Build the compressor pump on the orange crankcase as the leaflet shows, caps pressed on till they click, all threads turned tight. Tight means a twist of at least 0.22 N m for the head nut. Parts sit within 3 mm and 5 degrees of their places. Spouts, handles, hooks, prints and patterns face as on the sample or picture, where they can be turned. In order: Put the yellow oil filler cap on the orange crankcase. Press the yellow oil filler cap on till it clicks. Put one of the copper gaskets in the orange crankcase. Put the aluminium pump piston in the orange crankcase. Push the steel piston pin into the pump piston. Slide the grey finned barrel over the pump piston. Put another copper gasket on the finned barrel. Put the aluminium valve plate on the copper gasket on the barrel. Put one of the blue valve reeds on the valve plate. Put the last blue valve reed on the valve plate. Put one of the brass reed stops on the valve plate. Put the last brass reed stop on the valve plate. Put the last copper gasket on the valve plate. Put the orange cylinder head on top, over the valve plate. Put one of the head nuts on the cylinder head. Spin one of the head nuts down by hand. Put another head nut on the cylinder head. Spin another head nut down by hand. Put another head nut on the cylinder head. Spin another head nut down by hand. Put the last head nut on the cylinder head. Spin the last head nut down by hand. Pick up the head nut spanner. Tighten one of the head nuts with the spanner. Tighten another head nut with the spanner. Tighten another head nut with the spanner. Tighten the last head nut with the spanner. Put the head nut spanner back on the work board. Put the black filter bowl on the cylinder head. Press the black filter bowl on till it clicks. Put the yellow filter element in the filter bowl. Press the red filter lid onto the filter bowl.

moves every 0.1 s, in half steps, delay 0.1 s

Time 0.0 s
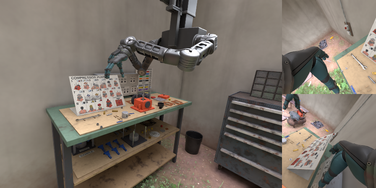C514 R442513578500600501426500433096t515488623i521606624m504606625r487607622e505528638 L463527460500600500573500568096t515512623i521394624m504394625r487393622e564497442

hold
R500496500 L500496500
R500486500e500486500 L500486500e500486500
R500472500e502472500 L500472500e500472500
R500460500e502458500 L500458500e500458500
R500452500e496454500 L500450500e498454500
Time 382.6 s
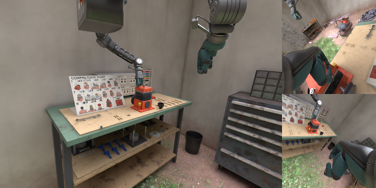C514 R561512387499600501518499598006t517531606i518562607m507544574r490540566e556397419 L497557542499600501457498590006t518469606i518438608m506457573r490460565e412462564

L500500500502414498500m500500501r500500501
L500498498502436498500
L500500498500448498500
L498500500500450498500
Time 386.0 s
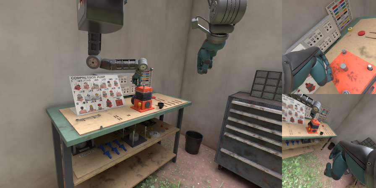C514 R561512386500600501518499598006t517531606i518562607m507544574r490540566e555397419 L495557542499600501547501412002t518466606i518441607m507457571r490459563e417508507

L500502502500540500500i500502499m500500497r500500497
L500502502500586500500m500500497r500499498e420466568
L496502502500612500500m500499498
L496502502498618502500t499497499i500503499e403424608
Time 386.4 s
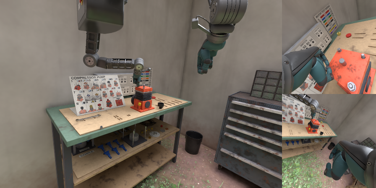C514 R561512386499600501518499598006t517531606i518562607m507544574r490540566e555398419 L496557542500600501500501400003t519467606i518441607m507456566r490459559e404502518

L496502502498620502500t499496498r500499499
L496502502498620500500t499495498i501503499m500500499r500499498
L496502502498620498500t499494498i501504498m500500498e461384619
L498502504498618500500i501505498r500499498
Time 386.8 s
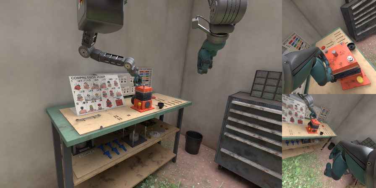C514 R561512386499600501518499598006t517531606i518562607m507544574r490540566e556397419 L496558542499600501433500425002t519466606i519441607m507456566r490458558e393488535

L498500504500606500500m500499498
L500500504498594500500t498495498
L500500504498584500500
L500500508498570498500
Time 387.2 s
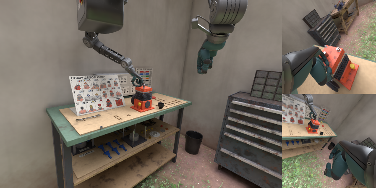C514 R561512386499600501518499598006t517531606i518562607m507544574r490540566e555398419 L497558541498600501400498496001t519465606i519442607m507455563r490457556e396464557

L500500508500556498500
L500500508500550498500e537462531
L502500508500548500500
L502500508500550500500t499495498i501506497
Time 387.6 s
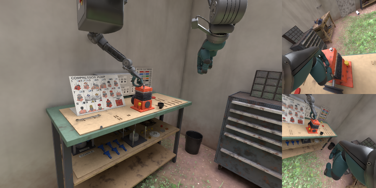C514 R561512386500600501518500598006t517531606i518562607m507544574r490540566e555397419 L496558541499600500404499529001t519465606i519442608m507455563r490457556e401458562

L504500508500554500500
L504500506500556500500
L506498506500558498500
L506498504500566498500
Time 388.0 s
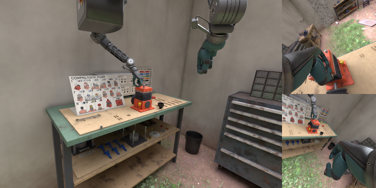C514 R561512386500600501518500598006t517531606i518562607m507544574r490540566e556397419 L496558541499600501425499566001t519464606i519442608m507455563r490457556e407458564

L506498502500588498500
L508498502500608500500
L508498500498618500500e588540494
L508498500498620500500e596532495
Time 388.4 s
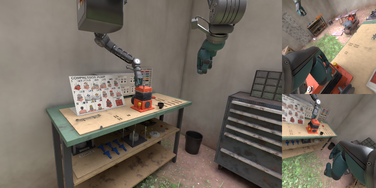C514 R561512387499600501518500598006t517531606i518562607m507544574r490540566e555397419 L496558541499600501474499597001t519465606i519442608m507455563r490457556e415464564

L508498498498620500500e596526491
L508498496500620500500e592520486
L506498496500620500500e586510486
L506500494500618500500e578500490
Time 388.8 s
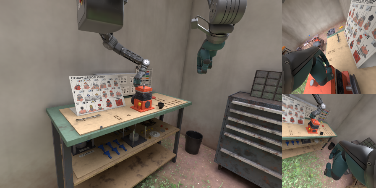C514 R561512387500600501518499598006t517531606i518562607m507544574r490540566e556397419 L496558542500600501562499578001t520465606i519443607m507455563r490457556e436469562

L504500494498616502500
L504500494498602502500t496495497
L504500492498562500500
L502500492500524498500
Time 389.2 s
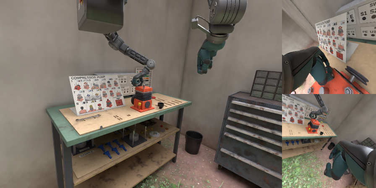C514 R561512387500600501518499598006t517531606i518562607m507544574r490540566e555397419 L496558542499600500596500527001t520465606i519443607m507455563r490457556e445469560

hold
L504500492500502500500
hold
hold
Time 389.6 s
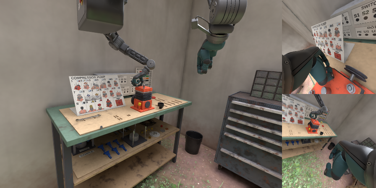C514 R561512387500600501518499598006t517531606i518562607m507544574r490540566e555397419 L496558542500600501597500522001t520465606i519443607m507455563r490457556e446469560

Lt497496498i501504498
Lt499499500i500501500
Lt500502500i500498500
Lt500504501i499496500
L502500492
Lt500502500
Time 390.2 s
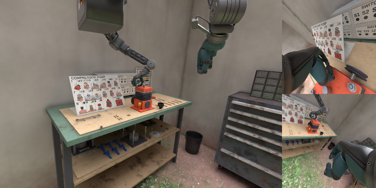C514 R561512386500600501518499598006t517531606i518562607m507544574r490540566e555397419 L496558541500600500598500522005t521468607i518440607m507455563r490457556e446469560

L500496500
L500486502
L500472502
L500456502t498499500i500499500m500501504r500502504
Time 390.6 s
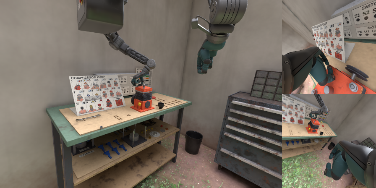C514 R561512386500600501518499598006t517531606i518562607m507544574r490540566e555398419 L496556541500600500598500522007t521469606i518439607m507455563r490457556e446468560

L500448500m500500506r500501505
L502456500t498500500m500500506r500501505
L500470500t498500500m500500506r500501505e498480510
Lm500501505r500501504e502486506
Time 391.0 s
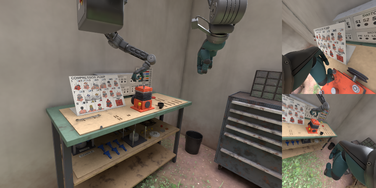C514 R561512387500600501518499598006t517531606i518562607m507544574r490540566e555397419 L496547541500600500598499522007t519468606i518438607m507455569r490458561e443465563

Lr500501504
hold
L500500498
L498500496t500503500i500497500m500500501
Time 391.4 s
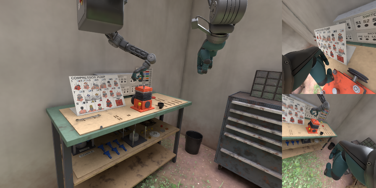C514 R561512387500600501518499598006t517531606i518562607m507544574r490540566e555397419 L496546541500600500598500522006t518468606i518438607m507456573r490460566e444463564

L494504486
L487512470500498500500
L475520443
L466526423500498500500
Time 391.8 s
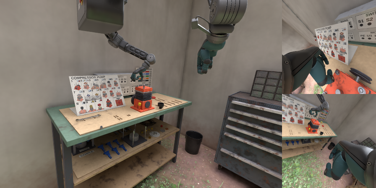C514 R561512387500600501518499598006t517531606i518562607m507544574r490540566e555397419 L495547537500600501597500523010t518471606i518435607m507456574r490460566e443464563

L460532411500496500500
L460534409
L458536407500496500500
L458536407500496500500
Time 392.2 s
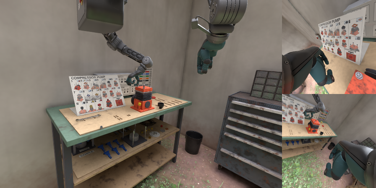C514 R561512387500600501518500598006t517531606i518562607m507544574r490540566e555397419 L486555517500600501597499525010t518471606i518435608m507456574r490460566e442471560

L456538407
L458540409500496500500
L458542409
L460542409498496500500
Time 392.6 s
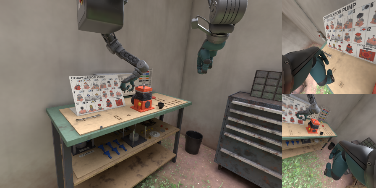C514 R561512387500600501518500598006t517531606i518562607m507544574r490540566e555397419 L477563498500600501596499528010t518471606i518435608m507456574r490460566e442479554

L460542409
L458544411500496500500
L458546411500496500500
L460546413500496500500
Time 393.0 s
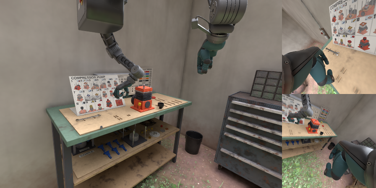C514 R561512387500600501518500598006t517531606i518562607m507544574r490540566e555397419 L470571481500600501595500530010t518471606i518435608m507456574r490460566e443486548

L460548413
L460548413498496500500
L460550411
L462550413500496500500
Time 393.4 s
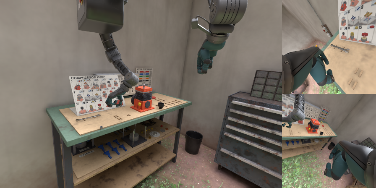C514 R561512386500600501518500598006t517531606i518562607m507544574r490540566e555397419 L462581463500600501595500532010t518471606i518435608m507456574r490460566e443495537

L462552413
L462550419500496498500
L466546427
L472538441
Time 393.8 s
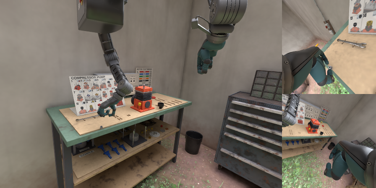C514 R561512386500600500518500598006t517531606i518562607m507544574r490540566e555397419 L454591446500600501594499534010t518471606i518435608m507456574r490460566e443502523

L483526460498498500500
L489516476
hold
hold
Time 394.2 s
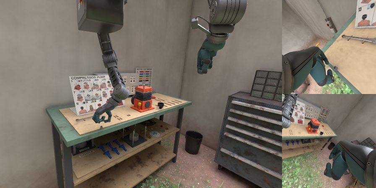C514 R561512387500600501518499598006t517531606i518562607m507544574r490540566e555397419 L450597438500600500594500535010t518471606i518435608m507456574r490460566e442506514

hold
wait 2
L496508506500498500500
L494518512502494500500
L490530516502492500500
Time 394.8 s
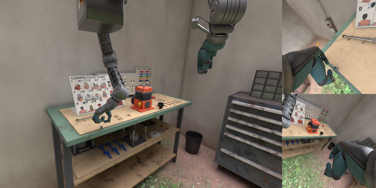C514 R561512386500600501518499598006t517531606i518562607m507544574r490540566e555397419 L450597439500600500593500536010t518471606i518435608m507456574r490460566e442506514

L492534514500492500500
L494534510500494500500
L498528504
L500518500
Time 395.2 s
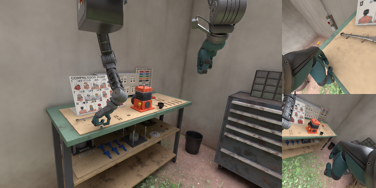C514 R561512387500600501518499598006t517531606i518562607m507544574r490540566e555397419 L448604442500600501591500541010t518471606i518435608m507456574r490460566e440506513

hold
hold
hold
Lt500495500i500505500
hold
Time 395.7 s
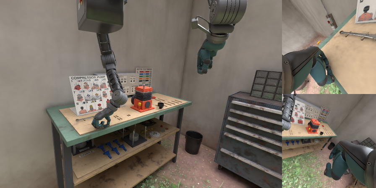C514 R561512386500600501518499598006t517531606i518562607m507544574r490540566e555397419 L448606442500600501591500541010t518471606i518435608m507456574r490460566e440506513

Li500505500
Li501505500
Lt500499500i501505500
Lt500502499i500501499
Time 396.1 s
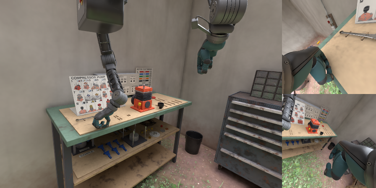C514 R561512387500600501518499598006t517531606i518562607m507544574r490540566e555397419 L448606442500600501591500541003t518466607i518440608m507456574r490460566e440506513

L500500500t500499498i500501498m500500498r500500498
Lt501496497i501503497m500500497r500500497
Lt501495498m500500497r500500497
Lt501495498i501505498m500500497r500500497
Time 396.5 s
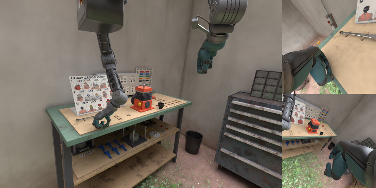C514 R561512387500600501518499598006t517531606i518562607m507544574r490540566e555397419 L448606442500600501591500541002t518467605i519442607m507456573r490460564e440506513

L500498500i500506498m500500497r500500497
L500492500m500500497r500500497
L500482500t500495498i501506498m500500497r500500497
L500468500m500500497r500499497e505494520
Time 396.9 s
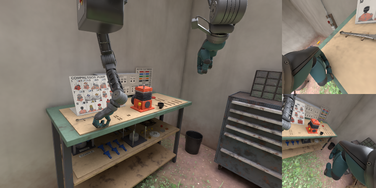C514 R561512386500600501518499598006t517531606i518562607m507544574r490540566e555397419 L448605442500600501591500541002t518466606i518442607m507456569r490460561e440506513

L500456500
L500452500m500500497r500499498
L498454500
L500466500
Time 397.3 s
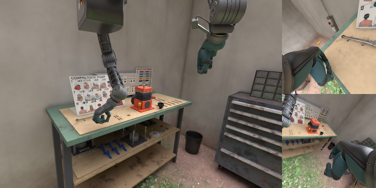C514 R561512387500600501518499598006t517531606i518562607m507544574r490540566e555397419 L448597442500600501591499541002t518466606i519442608m507456565r490459558e440505518

L500478502m500499498r500499499
hold
hold
L500500500
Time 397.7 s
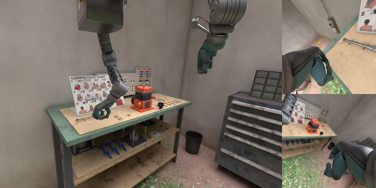C514 R561512387500600501518499598006t517531606i518562607m507544574r490540566e555397419 L448592442500600501591499541002t518466606i519442608m507455563r490458556e440504520

hold
hold
B507502504
B518504510
L504500504 B532507518
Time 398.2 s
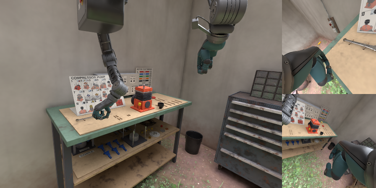C514 R562512388499600500517500599006t517531606i518562607m507544574r490540566e556397420 L449592442500600501591500541002t518466606i519442608m507455562r490457556e440504521

B544510525
B554512530
B561512534
B566510536
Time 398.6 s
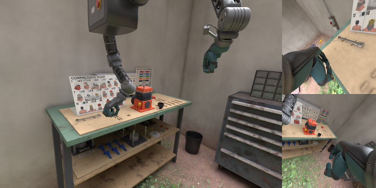C514 R579512409499600501510499600006t517531606i518562607m507544574r490540566e569397438 L462592455500600501588499548002t518466606i519442608m507455562r490457556e447504531

B566509536
B564508535
B558505532
B549502527
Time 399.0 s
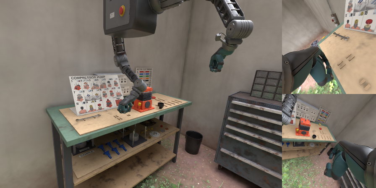C514 R604512443499600501498499600006t517531606i518562607m507544574r490540566e593398473 L483592476500600501582499557002t518466606i519442608m507455562r490457556e461504551

B538502521
B525501514
B511500507
hold
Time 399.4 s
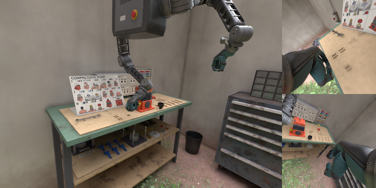C514 R614512456499600500494500600006t517531606i518562607m507544574r490540566e601397486 L492592483500600501579499561002t518466606i519442608m507455562r490457556e465504557

hold
hold
hold
hold
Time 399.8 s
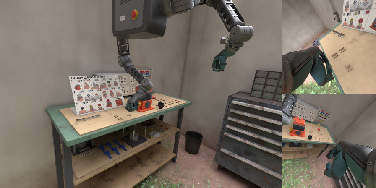C514 R614512455499600500494500600006t517531606i518562607m507544574r490540566e601397486 L491592483500600501579499561002t518466606i519442608m507455562r490457556e465504557

L502492506500492500500
L508482512500482500500
L511468524500466500500
L517456530500452500500
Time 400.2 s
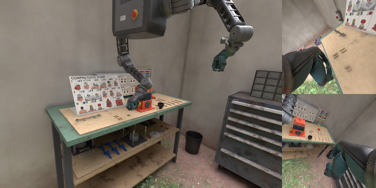C514 R614512455499600501494499600006t517531606i518562607m507544574r490540566e601397486 L492590484500600501574499567002t518466606i519442608m507455562r490457556e463503559

L519448537502444500500
L521446537502440500500
L521446537500440500500
L521448539500440500500
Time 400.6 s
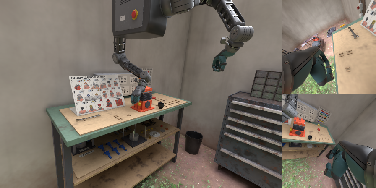C514 R614512455499600501494499600006t517531606i518562607m507544574r490540566e601398486 L497578493499600502537498593002t518466606i519442608m507455562r490457556e449497570

L521450537500440498500
L521450535500440498500t501495498i501506496
L521450537500442500500
L523448539500442500500
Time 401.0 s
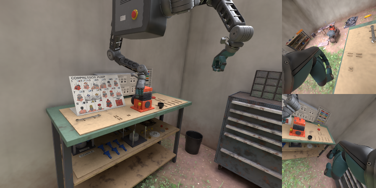C514 R614512455499600501494499600006t517531606i518562607m507544574r490540566e601398486 L500569500500600502501498600002t518466606i519442608m507455562r490457556e439492574

L523450537500440500500
L519450537500440500500
L521452537500440498500
L521452537500440498500
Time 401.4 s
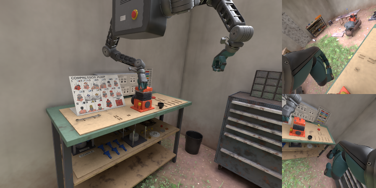C514 R614512455499600501494499600006t517531606i518562607m507544574r490540566e601398486 L506557508499600502455498589002t519466606i519442607m507455562r490457556e425483577

L521456535500440500500
L523460537500440500500
L523464537500440500500
L521466537500440498500
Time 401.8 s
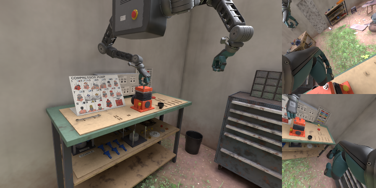C514 R614512455499600501494499600006t517531606i518562607m507544574r490540566e601398486 L509549515499600501426499567002t519466606i519442607m507455562r490457556e418479575

L521472537500440498500
L521478537500440500500
L521486537500440500500
L523492537500440500500
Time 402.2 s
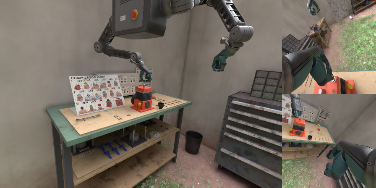C514 R614512455499600501494499600006t517531606i518562607m507544574r490540566e601397486 L514543524500600501403499525002t519466606i519442607m507455562r490457556e410479567

L521498537502440500500
L523502537502440500500
L521510535502440500500
L523518537500440500500
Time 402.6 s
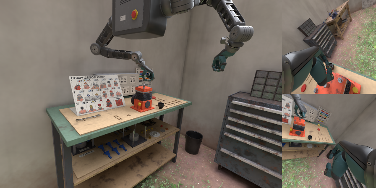C514 R614512455499600500494499600006t517531606i518562607m507544574r490540566e601397486 L518543530500600501401500488002t519466606i519442607m507455562r490457556e408483558

L523524537500440500500
L521528537502442500500
L519528531502448500500
L517526526500456500500
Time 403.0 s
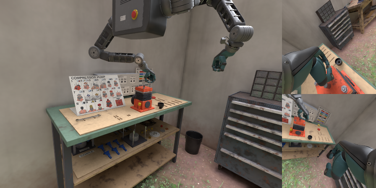C514 R614512455499600500494500600006t517531606i518562607m507544574r490540566e601397486 L522549538499600501414500449002t519466606i519442607m507455562r490457556e410492541

L513520520500468500500
L508514512502478500500
L504506506
hold
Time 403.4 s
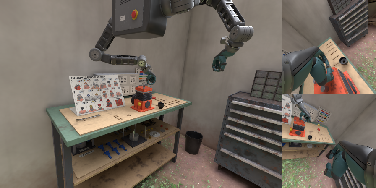C514 R614512455499600500494499600006t517531606i518562607m507544574r490540566e601397486 L524552541499600501427500432002t519466606i519442607m507455562r490457556e415496530

L500498502500500500500
hold
hold
L500502498
L498506498
